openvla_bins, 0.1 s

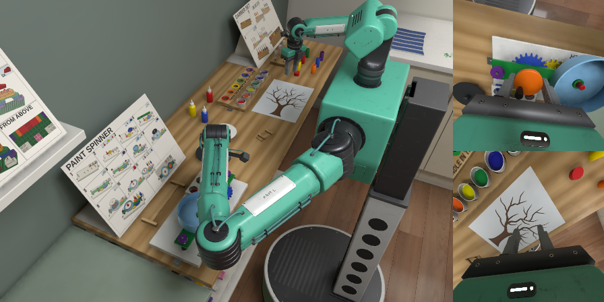R 299 -372 1756, 0 73 68, 81 -40 43, 38. L -29 107 1291, 0 73 68, -44 61 -66, 56. Base. Camera 1050, 0 -73 -68

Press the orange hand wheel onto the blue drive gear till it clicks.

128 128 128 128 128 128 89 128 130 129 128 128 128 107 128 128 128
